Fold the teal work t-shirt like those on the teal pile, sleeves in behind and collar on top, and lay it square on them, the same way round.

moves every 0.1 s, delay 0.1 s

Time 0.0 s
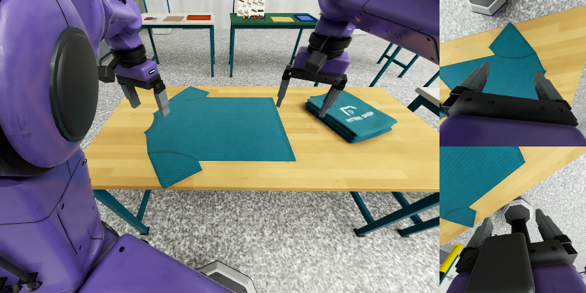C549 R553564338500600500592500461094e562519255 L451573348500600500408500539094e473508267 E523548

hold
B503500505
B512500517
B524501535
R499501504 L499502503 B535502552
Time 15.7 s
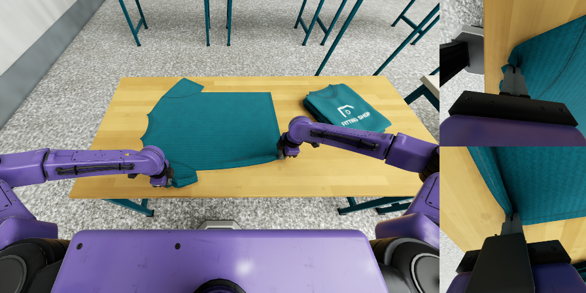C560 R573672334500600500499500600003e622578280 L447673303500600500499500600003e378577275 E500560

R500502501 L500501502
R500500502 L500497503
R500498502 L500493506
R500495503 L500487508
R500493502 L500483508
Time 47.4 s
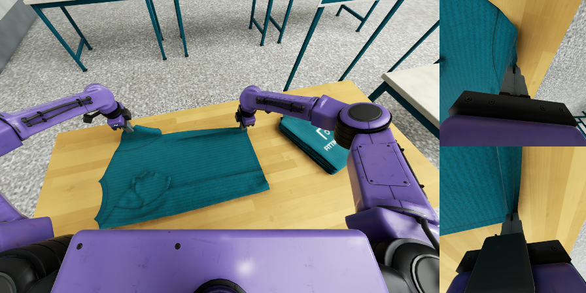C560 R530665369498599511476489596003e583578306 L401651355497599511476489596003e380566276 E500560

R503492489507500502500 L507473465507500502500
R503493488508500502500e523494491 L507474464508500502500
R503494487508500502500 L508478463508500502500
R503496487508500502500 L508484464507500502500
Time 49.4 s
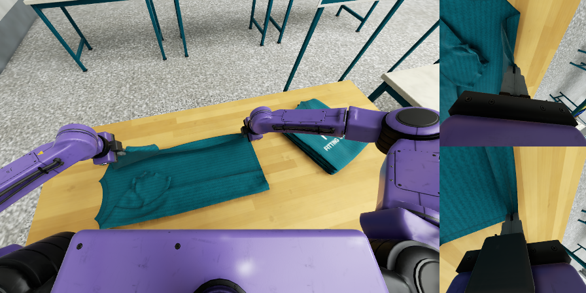C560 R533662357491593536478463590003e602573298 L408639321491593536477462590003e368579231 E500560

R500500501 L500499501 B499500500
R500500503 L500499503 B498500500
R500500505 L500499505 B495500500
R500499507 L500500507 B493500500
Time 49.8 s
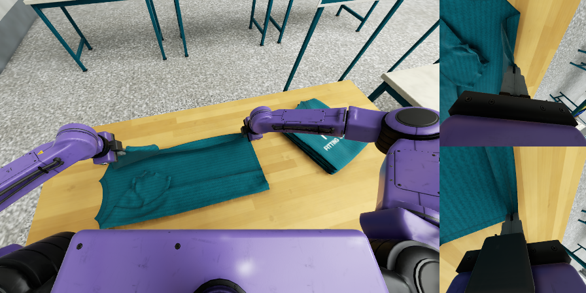C560 R533662358491593536478463590003e602573299 L408639321491593536477463590003e368579231 E500560

R501499509 L500500509 B491500500
R501499512501500500500 L500500511 B490500500
R500500514 L500499514 B489500500
R500500516 L500500516 B487500500
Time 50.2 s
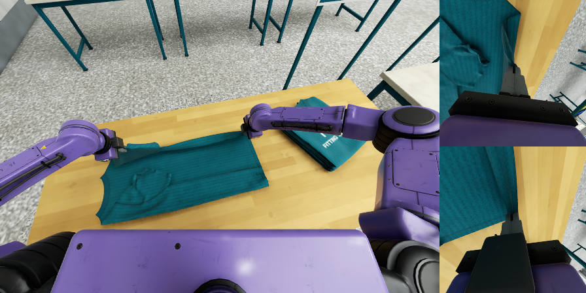C560 R533662361491593536477463590003e601573300 L409639325491593536477463590003e368577235 E500560

R500500517 L500499517 B486500500
R500499519e491505505 L500499518 B485500500
R500499520e492506504 L500499519 B484500500
R500499521 L500500521 B483500500
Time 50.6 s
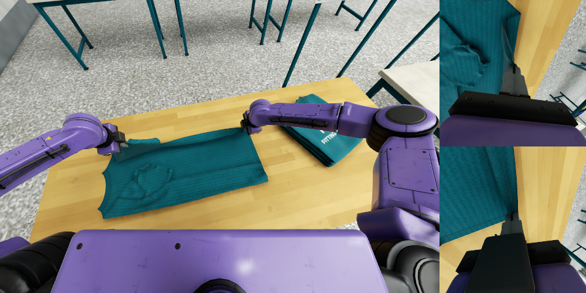C560 R533662367491593536477463590003e598574302 L408639330491593536477463590003e368575241 E500560

R501500521 L500500522 B482500500
R500499521 L500499521 B482500500
R500499522 L501499522 B482500501
R500499522 L500499521 B483500501
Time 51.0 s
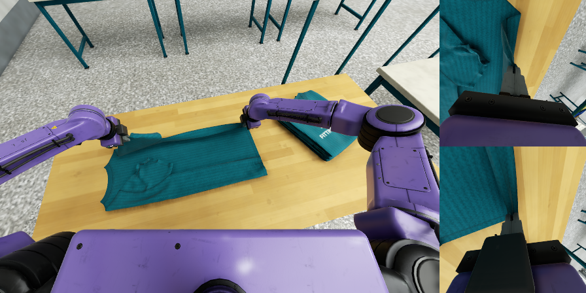C560 R533662374491593536477463590003e595576303 L408639337491593536477463590003e368571249 E500560

R500500522 L500500522 B483500500
R500500521 L500500521 B483500500
R500500520 L500500520 B484500500
R500499518e489509504 L500499518 B485500500
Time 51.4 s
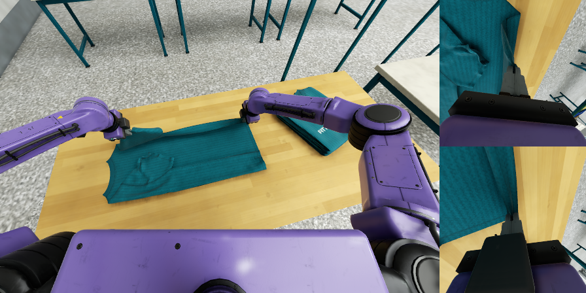C560 R533662381491593536477463590003e590577305 L409639344491593536477463590003e370568255 E500560

R500499517 L500499517 B487500500
R500500516 L500500516 B488500500
R500500514 L500500514 B489500500
R500500512 L500500511 B491500500
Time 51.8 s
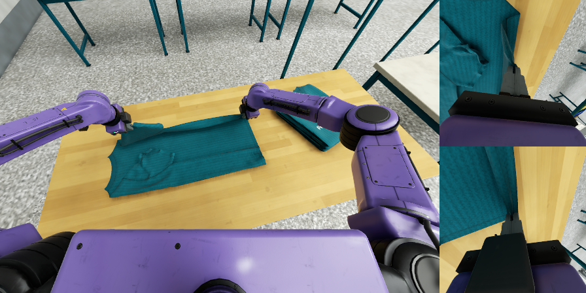C560 R533661386491593536477463590003e587579306 L408638350491593536477463590003e371566260 E500560

R500499509 L500499509 B493500500
R500499507 L501499507 B495500500
R500501505 B496500500
L500500503
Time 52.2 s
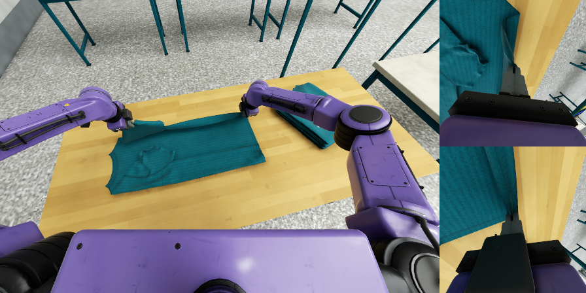C560 R533661389491593536477463590003e584580306 L408638353491593536477463590003e373565263 E500560

R500500501
hold
L500500500
hold
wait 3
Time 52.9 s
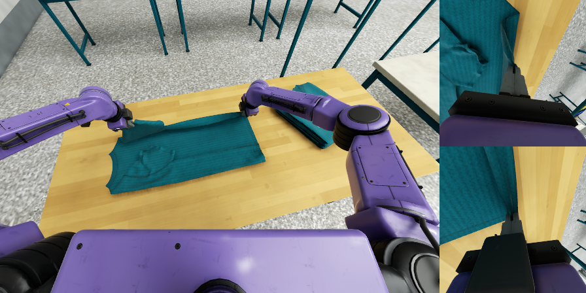C560 R533661390491593536477462590003e584580306 L408638354491593536477463590003e373565263 E500560

R501500498502500500500 L502501494502500501500
R501500496504500501500 L504503488504500501500
R502501494506500501500 L506506481505500502500
R503501493507500502500 L506508478506500502500
R503501492507500502500 L507510475507500502500
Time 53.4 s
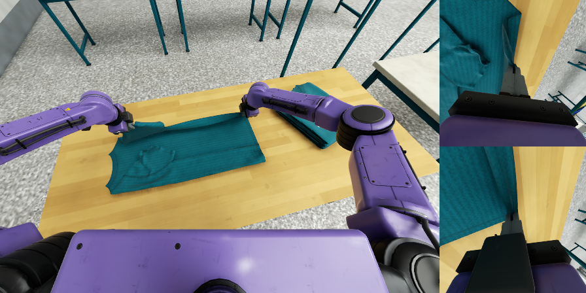C560 R533661389490591539478459589003e586579305 L409639351490591539478459589003e372566260 E500560

R503502492508500502500 L508512474508500502500
R502503491509500502500 L509514473509500502500
R503503491509500502500 L509515472510500502500
R503503490510500503500 L508518472510500502500
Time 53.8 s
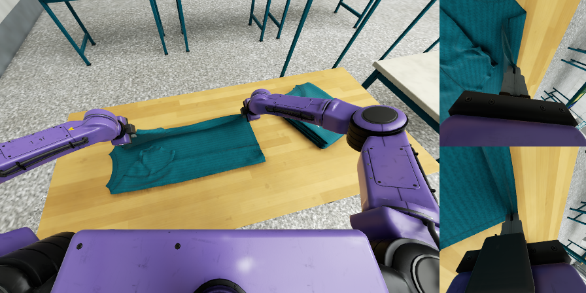C560 R534662386489587547479451585003e591578304 L412643342488588547479452585003e369570253 E500560

R503503490510499503500 L508519472510500502500
R502504490510499503500 L508521474510500503500
R501504491509499503500 L508522475510500503500
R502505492509500502500 L508523477509500503500
